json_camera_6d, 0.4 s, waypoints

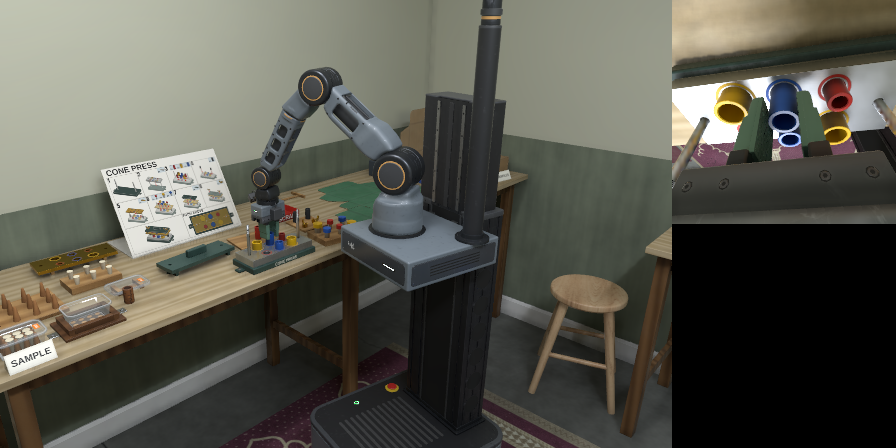R -211 29 1770, 1 93 36, 68 -27 68, 26. Base. Camera 733, -1 -94 -35
{"arm": {"position": [-0.211, 0.029, 1.770], "rotation": [-0.732, -0.239, 0.638, 0.681, -0.266, 0.682], "gripper": 0.026}, "base": [0.000, 0.000, 0.000]}

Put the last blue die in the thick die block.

{"arm": {"position": [-0.212, 0.038, 1.774], "rotation": [-0.739, -0.234, 0.632, 0.674, -0.266, 0.689], "gripper": 0.000}, "base": [0.001, 0.000, 0.000]}
